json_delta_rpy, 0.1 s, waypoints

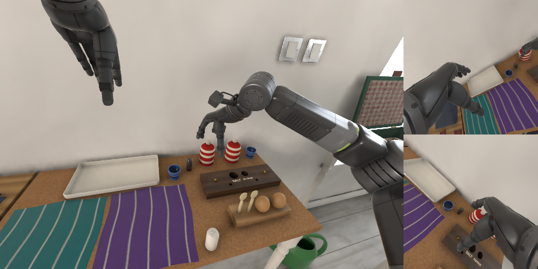R 580 -213 189, -5 13 -99, 98 22 -2, 96, tips 15 -12 123, 23 106 124, 6 106 125, -10 40 67, -21 39 59. L 536 25 383, 0 0 -100, -100 0 0, 96, tips 15 12 123, 21 -106 124, 4 -106 125, -13 -107 122, -28 -104 102. Base. Head -19 19. Camera 190 -32 476, 80 -31 -51, -32 -94 7

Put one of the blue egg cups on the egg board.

{"right": {"position": {"x": 4.3, "y": 18.0, "z": 7.4}, "rotation": {"roll": -4.5, "pitch": -1.7, "yaw": 1.8}, "thumb": {"thumb_x": -0.1, "thumb_y": 0.3, "thumb_z": 0.1}, "index": {"index_x": -0.6, "index_y": 0.1, "index_z": 0.0}, "middle": {"middle_x": -0.7, "middle_y": 0.0, "middle_z": 0.0}, "ring": {"ring_x": -0.1, "ring_y": 0.3, "ring_z": -0.1}, "little": {"little_x": 0.3, "little_y": 0.0, "little_z": -0.1}}, "left": {"position": {"x": 0.2, "y": -0.4, "z": 0.2}, "rotation": {"roll": -0.1, "pitch": 0.2, "yaw": -0.1}}, "base": {"forward": -0.6, "left": 0.3, "turn_left": 0.0}}
